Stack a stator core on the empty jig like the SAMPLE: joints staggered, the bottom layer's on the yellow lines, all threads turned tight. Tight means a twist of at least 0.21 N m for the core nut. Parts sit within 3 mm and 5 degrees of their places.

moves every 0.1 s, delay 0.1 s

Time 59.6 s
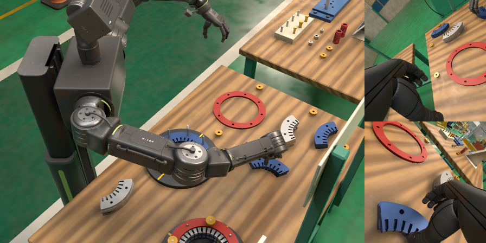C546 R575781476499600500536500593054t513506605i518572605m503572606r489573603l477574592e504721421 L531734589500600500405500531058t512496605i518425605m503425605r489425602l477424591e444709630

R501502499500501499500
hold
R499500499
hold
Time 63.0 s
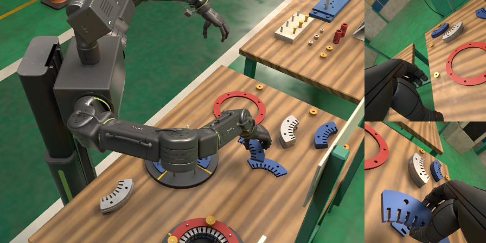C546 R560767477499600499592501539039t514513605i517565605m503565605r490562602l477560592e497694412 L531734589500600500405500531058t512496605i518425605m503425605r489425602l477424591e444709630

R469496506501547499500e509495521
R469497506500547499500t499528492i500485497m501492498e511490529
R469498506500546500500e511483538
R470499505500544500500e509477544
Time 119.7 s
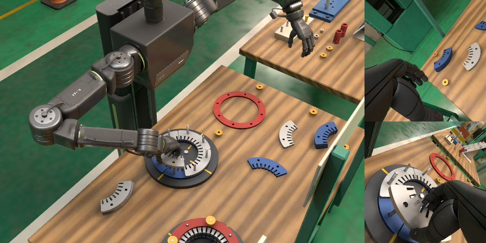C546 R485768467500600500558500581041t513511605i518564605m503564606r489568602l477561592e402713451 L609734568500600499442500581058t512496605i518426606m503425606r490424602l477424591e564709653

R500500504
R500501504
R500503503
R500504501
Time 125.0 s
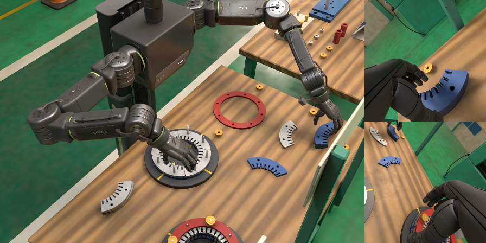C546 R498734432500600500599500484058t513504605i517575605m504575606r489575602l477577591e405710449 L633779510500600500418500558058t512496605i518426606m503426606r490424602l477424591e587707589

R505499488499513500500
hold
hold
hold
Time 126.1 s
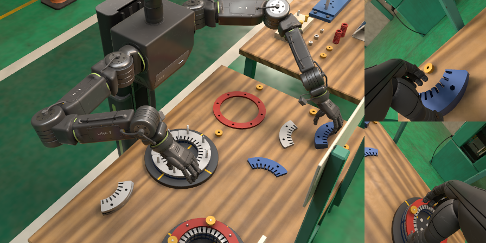C546 R500734426500600500594500465058t513504605i517575605m504575606r489575602l477577591e407710447 L633779510500600500418500558058t512496605i518426606m503426606r490424602l477424591e587707589

hold
hold
L499502501500503500500
L498505500500505500500
L498510500500506500500
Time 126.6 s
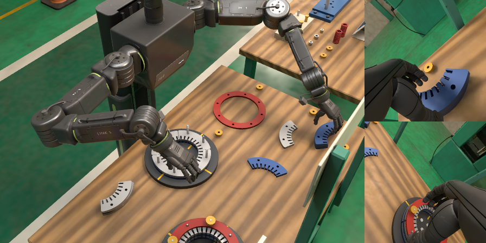C546 R500734426500600500594500465058t513504605i517575605m504575606r489575602l477577591e407710448 L633780510500600500419500559058t512496605i518426606m503426606r490424602l477424591e587707589

L498514500500505500500
L498514500
L499511500
L499507501
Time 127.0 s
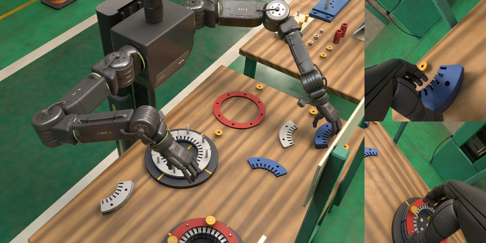C546 R500734426500600500594500465058t513504605i517575605m504575606r489575602l477577591e407710448 L633783510500600500422500563058t512496605i518426606m503426606r490424602l477424591e587710589

hold
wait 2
Lt500499500i500502500m500503500r500503500l500504501
Lt500497500i500504500m500505500r500506500l500506501
Li500504500m500505500l500506500
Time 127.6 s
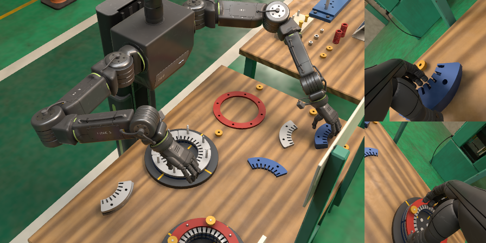C546 R500734426500600500594500465058t513504605i517575605m504575606r489575602l477577591e407710448 L632785510500600500422500563057t512496605i518426606m503426606r490425602l477425592e587711589

Lt500497500i500504500m500505500r500505500
Lt500497500i500505500m500506500r500500501l500503500
Lt500496500m500506500r500499500l500505500
Li500505500m500501500l500505500
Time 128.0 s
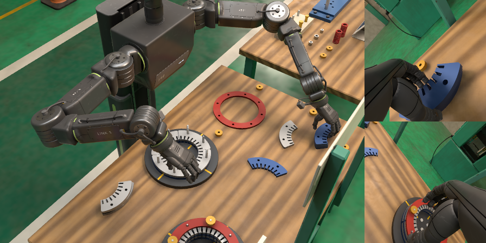C546 R500734426500600500594500465058t513504605i517575605m504575606r489575602l477577591e407710448 L633785510500600500422500563049t512493605i518431606m504432606r490430602l477431592e587711589

Lt500501500i500505500l500504500
Li500501500m500502499l500504500
Lt501489499i500505499m500505499r500501500
Lt501479497i500510498m500507498r500503500
Lt502472494i499514497m500509498r500504500
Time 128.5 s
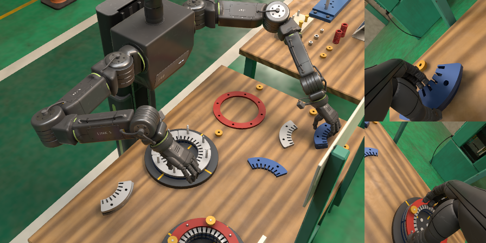C546 R500734426500600500594500465058t513504605i517575606m504575606r489575602l477577591e407710448 L633785510500600500422500563045t513492605i518435606m504435605r490428602l477438592e587711589

L498498501r500504500
L493492499499504500500t502472494i500516497m500511498r500504500l500502500
L485482498499509500500m500511497
L469466494500518500500i500517496r500503500
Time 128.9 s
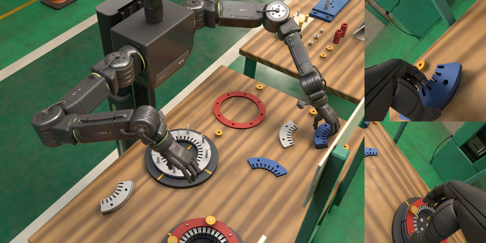C546 R500734426500600500594500465058t513504605i517575605m504575606r489575602l477577591e407710448 L632785510500600500423500564041t513489605i517436605m503436606r490432602l477439592e587711589

L453452492500527500500e499473519
L438447489500536500500e498472519
L429452487500542500500e498478516
L424466485500545500500e498487510
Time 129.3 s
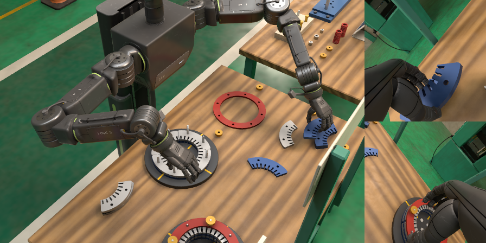C546 R500734426500600500594500465058t513504605i517575605m504575606r489575602l477577591e407710448 L620773507500600500441500581040t513489605i518436605m503436605r490433602l477441592e587704595

R500500501 L422480485500546500500e500498500
L422490484500546501500e501505492
L422496485500547501500e501508487
L421498485500547501500
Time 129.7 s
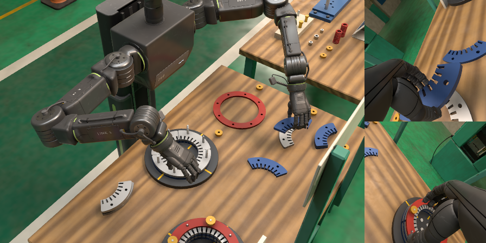C546 R500734426500600500594500465058t513504605i517575605m504575606r489575602l477577591e407710448 L599765503501600501481500598040t513489605i518436605m503436605r490433602l477441592e587701597

L421499485500547501500
L421498484499546501500
L421498484499546501500
L421498485500547501500t500472493r500503500e494516455
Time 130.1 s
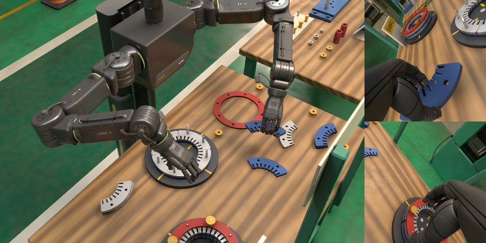C546 R500734426500600500594500465058t513504605i517575605m504575606r489575602l477577591e407711448 L571765497501600501538499593040t513489605i518436605m503436605r490433602l477441592e587704590

L421498485500547501500e490514449
L421498485500547501500e485513443
L422499485500546501500e480514440
L426499486500543501500e476515440
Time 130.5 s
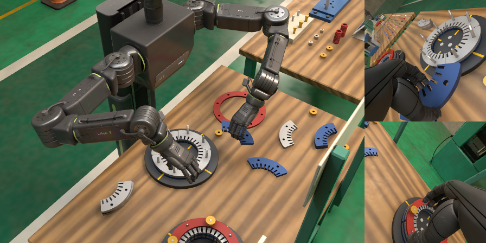C546 R500734426500600500594500465058t513504605i517575605m504575606r489575602l477577591e407711447 L546765492501600500579499562040t512489605i518436605m503436605r490433602l477441592e584709575

L434500488500539501500e473513444
L448505491499530501500
L464509495499521501500
L480508498499512501500
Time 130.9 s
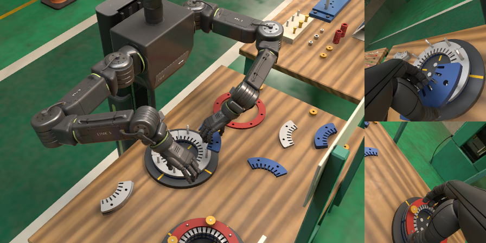C546 R500734426500600500594500465058t513504605i517575605m504575606r489575602l477577591e407711447 L526765488501600501597499525040t512489605i518436605m503436605r490433602l477441592e576713557

L491505500
hold
L499499501500500500500
hold
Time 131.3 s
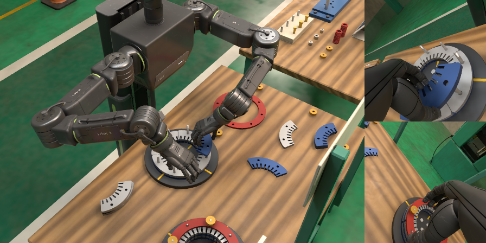C546 R500734426500600500594500465058t513504605i517575605m504575606r489575602l477577591e407711447 L519768486500600500599500510040t512489605i518437605m503436605r490433602l477441592e574716553

hold
L499499502
L498500502500501500500
L498502503
L499503502
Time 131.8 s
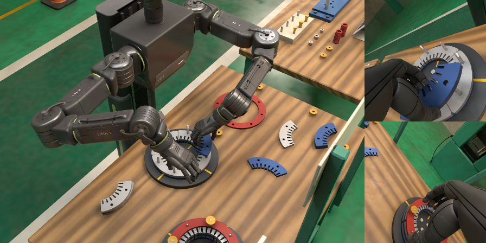C546 R500734426500600500594500465058t513504605i517575605m504575606r489575602l477577591e407711447 L519769486500600500599500510040t512489605i518437605m503436605r490433602l477441592e573716552

L499505502
L500505501
L500506502
L500505502
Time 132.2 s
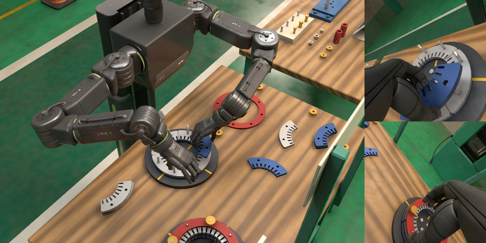C546 R500734426500600500594500465058t513504605i517575605m504575606r489575602l477577591e407711447 L519771486500600500600500510040t512489605i518437605m503436605r490433602l477441592e573717552

L500506502
L500506501
L500506501
L499506501
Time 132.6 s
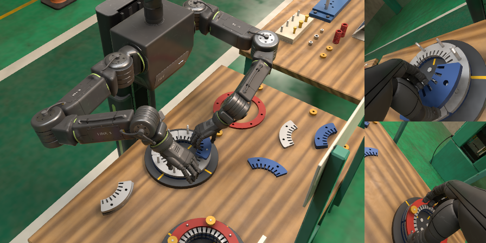C546 R500734426500600500594500465058t513504605i517575606m504575606r489575602l477577591e407711447 L519773486500600500600500510040t512489605i518437605m503436605r490433602l477441592e573718552

L500505502
L500505502
L500505502
L500506502
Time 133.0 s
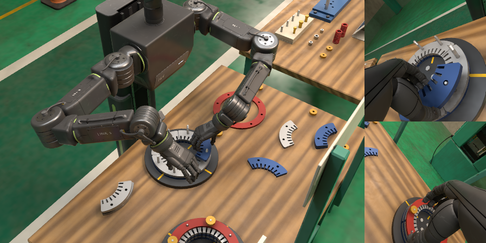C546 R500734426500600500594500465058t513504605i517575605m504575606r489575602l477577591e407711447 L519776486500600500600500510040t512489605i518437605m503436605r490433602l477441592e573720552

L500506501e499500499
L500506501
L500505501
L499506502
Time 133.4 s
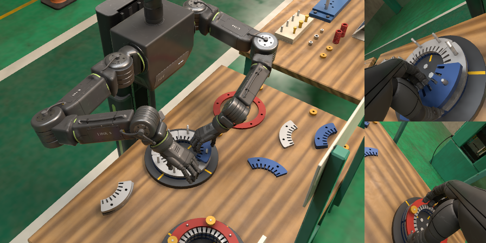C546 R500734426500600500594500465058t513504605i517575605m504575606r489575602l477577591e407711447 L519778486500600500600500510040t512489605i518437605m503436605r490433602l477441592e573720552

L500506502
L500506502i500515497r500503499
L500504502
hold
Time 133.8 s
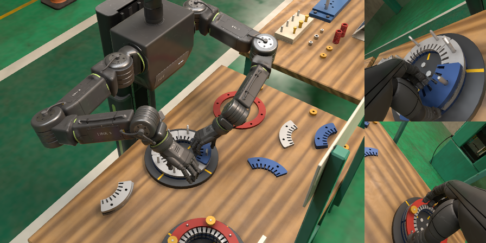C546 R500734426500600500594500465058t513504605i517575605m504575606r489575602l477577591e407711447 L519781486500600500600500510040t512489605i518436605m503436605r490433602l477441592e572722552

hold
hold
R505499505500496500500t500502500i500498500m500498500r500498500l500498501 L500500501t500478496i500512498m500508498r500502500
R512499510500492500500t500504500i500499500m500499500 Lt500493499i500504499m500503499r500501500
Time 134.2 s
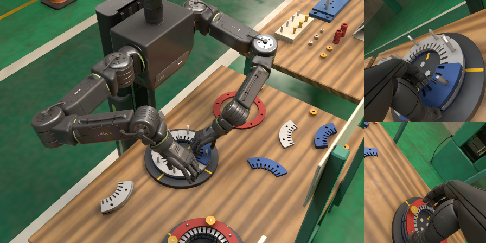C546 R500734426500600500594500465058t513504605i517575606m504575606r489575602l477577591e407711447 L519781486500600500600500510040t512489605i518436605m503436605r490433602l477441592e572722552

R526499519500484500500t500513499i500494500m500496499 Lt500501500i500499500m500499500r500499500l500499500
R539500527500477500500t500502500i500499500m500499500 L500498501t500501500l500498500
R552504535500469500500t500497500 L500492501t500501500i500498500m500498500r500498500l500497500
R560510541500465500500l500501500 L500482502t500501500i500497500m500497500r500497500l500497500
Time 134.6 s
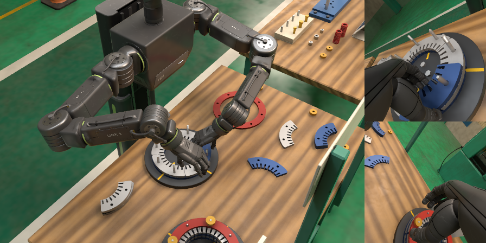C546 R509734431500600500599500483049t513511604i517571606m504572605r489573602l477575592e413711444 L519781486500600500600500510045t512492605i518435605m503435605r490432602l477439592e572722552

R564523544500462500500e563510481 L501467503500499500500t500504500i500494500m500494500r500494500l500493500
R566536546500461499500e568512485 L504454506500497500500t500506500i500492500m500492500r500492500l501487500
R566547546500460499500e572519491 L513444514500491500500t500504500r500495500e514467521
R566553546500460499500e577524497 L524440525500483500500t500501500r500499500e523462539
